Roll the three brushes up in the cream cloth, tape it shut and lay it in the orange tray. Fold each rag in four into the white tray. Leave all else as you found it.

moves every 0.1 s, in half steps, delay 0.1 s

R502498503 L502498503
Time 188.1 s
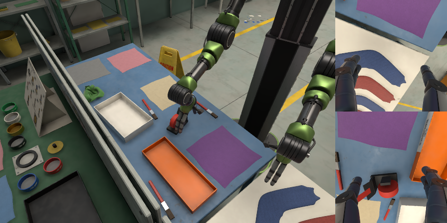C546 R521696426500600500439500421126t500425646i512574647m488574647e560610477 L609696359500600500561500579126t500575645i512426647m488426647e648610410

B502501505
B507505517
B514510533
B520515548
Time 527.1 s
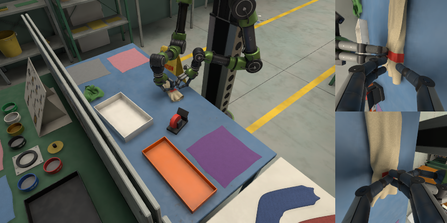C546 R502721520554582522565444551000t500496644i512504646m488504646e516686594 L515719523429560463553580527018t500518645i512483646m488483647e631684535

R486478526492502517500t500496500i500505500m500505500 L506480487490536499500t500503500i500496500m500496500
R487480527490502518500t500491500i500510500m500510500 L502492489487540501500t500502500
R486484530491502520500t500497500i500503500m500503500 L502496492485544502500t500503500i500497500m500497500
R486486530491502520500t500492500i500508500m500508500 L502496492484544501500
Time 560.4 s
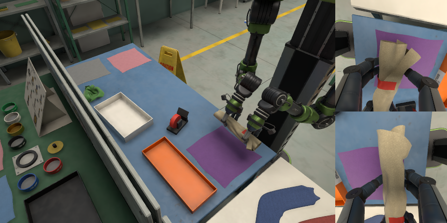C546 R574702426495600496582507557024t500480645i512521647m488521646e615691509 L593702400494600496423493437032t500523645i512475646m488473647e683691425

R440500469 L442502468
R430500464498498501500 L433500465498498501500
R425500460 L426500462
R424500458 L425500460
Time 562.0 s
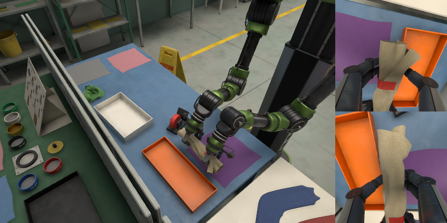C546 R525704399494600495580507560024t500480645i512521647m488521646e590681477 L544704373494600495424492435032t500523645i512475646m488473647e639679411

R430518457 L432518460498498504500
R433522457 L435522461
R438528461497498502500 L439528463498498504500
R443534465 L443534465
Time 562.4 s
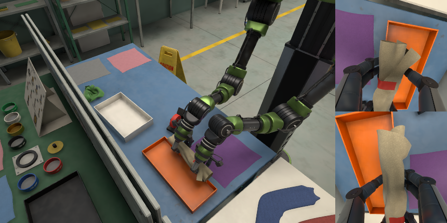C546 R511708390493600495579509560024t500480645i512521647m488521646e583675471 L531708365493600494425491434032t500523645i512475646m488473647e629673407

R450544470 L453544471499498503500
R460552474499498503500 L461550475
R471556480 L472556482498498501500
R481556488 L481554488
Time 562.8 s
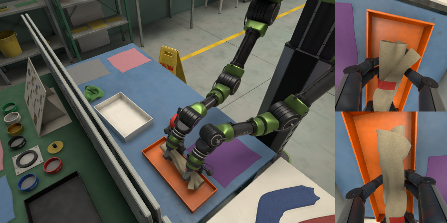C546 R503716385493600494579509561024t500480645i512521647m488521646e577669466 L522716359492600494426491433032t500523645i512475646m488473647e622666404

R489544493 L489544493
R493530497 L493528497
R499514498 L499514498
hold
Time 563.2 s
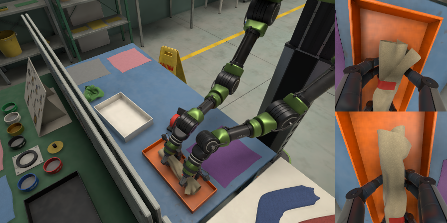C546 R500724383492600494578510561024t500480645i512521647m488521646e575666464 L520723358492599493426490433032t500523645i512475646m488473647e619663402

hold
hold
L501498502
hold
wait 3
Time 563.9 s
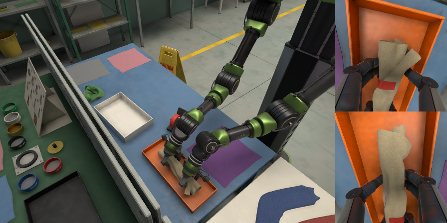C546 R500724383492599494578510561024t500480645i512521647m488521646e575666464 L520724358492599493426490433032t500523645i512475646m488473647e619663402

R503496501 L503496501
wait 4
R504500502 L504500502
R504504502 L504504502
R503506501 L501506502
R501506502 L501506502
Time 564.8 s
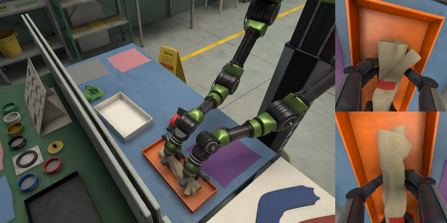C546 R500724383492599494578510561024t500480645i512521647m488521646e575667464 L520724358492599493426490433032t500523645i512475646m488473647e619663402

R501506502 L501506502
R501506502 L503506501
R503506501 L503506501
R503504501 L503504501
